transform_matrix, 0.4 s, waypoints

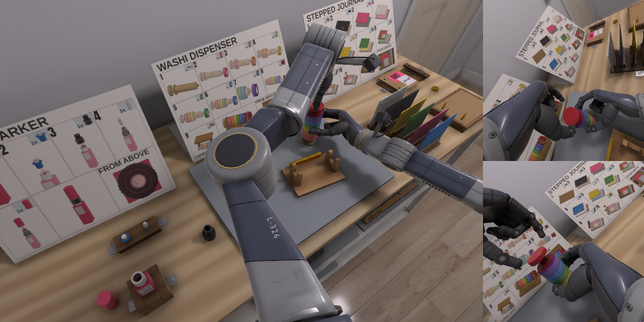R 651 -127 927, 52 82 -24, 85 -53 0, 39, tips 15 16 124, 23 70 125, 6 70 125, -10 43 56, -22 41 51. L 655 -124 1021, 0 0 -100, -81 59 0, 37, tips 15 -11 125, 15 -83 126, 7 -44 74, -10 -40 66, -22 -39 59. Base. Camera 148 257 1507, 60 -18 -78, -33 -94 -3
right matrix: 0.129 0.846 0.517 0.651 0.203 -0.533 0.821 -0.127 0.971 -0.001 -0.241 0.927; gripper: 0.039; thumb: 0.015 0.016 0.124; index: 0.023 0.070 0.125; middle: 0.006 0.070 0.125; ring: -0.010 0.043 0.056; little: -0.022 0.041 0.051
left matrix: -0.592 -0.806 0.000 0.655 -0.806 0.592 0.004 -0.124 -0.003 0.002 -1.000 1.021; gripper: 0.037; thumb: 0.015 -0.011 0.125; index: 0.015 -0.083 0.126; middle: 0.007 -0.044 0.074; ring: -0.010 -0.040 0.066; little: -0.022 -0.039 0.059
base: 0.000 0.000 0.000

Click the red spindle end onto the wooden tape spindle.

right matrix: 0.129 0.846 0.517 0.652 0.203 -0.533 0.821 -0.127 0.971 -0.001 -0.241 0.928; gripper: 0.024; thumb: 0.017 0.045 0.117; index: 0.022 0.054 0.121; middle: 0.005 0.055 0.120; ring: -0.011 0.043 0.056
left matrix: -0.592 -0.806 0.000 0.655 -0.806 0.592 0.004 -0.124 -0.003 0.002 -1.000 1.023; gripper: 0.036; thumb: 0.015 -0.012 0.125; index: 0.015 -0.082 0.126; little: -0.022 -0.039 0.060
base: 0.000 0.001 0.000
